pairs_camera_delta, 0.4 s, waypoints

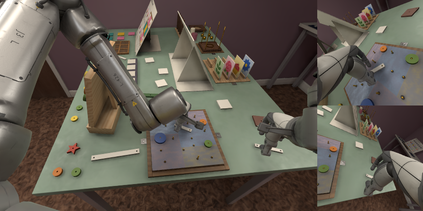R 317 109 465, 0 69 72, 42 -66 63, 24, tips 15 23 122, 17 79 123, 7 47 80, -11 44 71. L 86 74 590, 0 69 72, -42 65 -63, 7, tips 17 -35 122, 19 -67 123, 7 -48 70, -11 -45 62. Base. Head 12 46. Camera 514, 0 -69 -72

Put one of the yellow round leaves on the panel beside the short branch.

R: position x=-57 y=-9 z=+20 rotation rx=+0.0 ry=-3.1 rz=-3.6 grip=-2 thumb thumb_x=+0 thumb_y=+2 thumb_z=+0 index index_x=+0 index_y=-2 index_z=+0 middle middle_x=+0 middle_y=+0 middle_z=-1 ring ring_x=+0 ring_y=+0 ring_z=+0 | L: position x=-26 y=-79 z=+2 rotation rx=-0.1 ry=-3.8 rz=-3.9 grip=+13 thumb thumb_x=-1 thumb_y=+10 thumb_z=+0 index index_x=-2 index_y=-10 index_z=+0 middle middle_x=+0 middle_y=+1 middle_z=+9 ring ring_x=+0 ring_y=+2 ring_z=+8
